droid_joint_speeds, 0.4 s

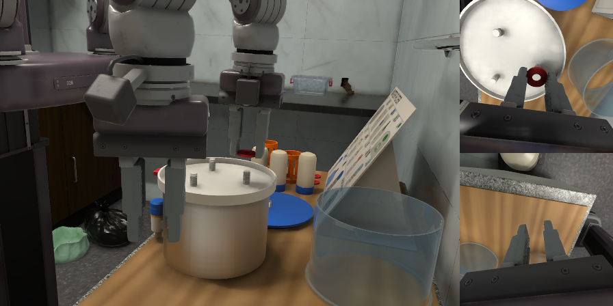R joints 26 38 21 81 0 39 -135, 470 -388 203, 0 -1 -100, -94 -33 0, 26. L joints -33 53 6 72 0 50 -53, 482 -90 208, -3 1 -100, 100 7 -2, 31. Torso joints 804. Base. Camera 636 -704 375, -28 92 -27, 95 30 4

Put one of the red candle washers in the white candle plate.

[0.00, 0.00, 0.00, 0.00, 0.00, 0.00, 0.00, 0.73, 0.00, 0.06, 0.03, -0.02, 0.00, -0.10, 0.00, 0.76, 0.000, 0.000, 0.000, 0.000]
